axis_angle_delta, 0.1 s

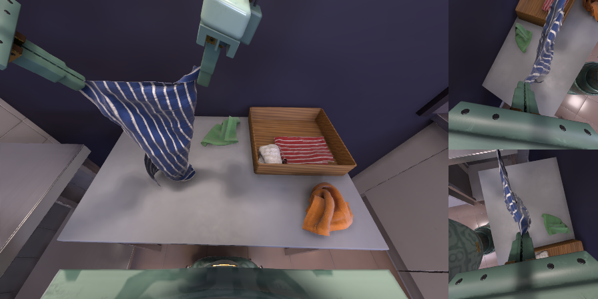R 417 35 1209, 13 35 -93, 99 -3 13, 2. L 406 261 1208, 40 -27 -88, -91 -25 -33, 1. Base. Head 0 52. Camera 152 0 1338, 62 0 -79, 0 -100 0

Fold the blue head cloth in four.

right position: -0.3 1.0 2.8; rotation: 1.00 0.09 -0.01 0.7; gripper: 0.0
left position: 0.2 1.2 3.0; rotation: 0.00 -0.53 -0.85 4.7; gripper: 0.0
base: 0.0 0.0 0.0
head: 0.1 0.0
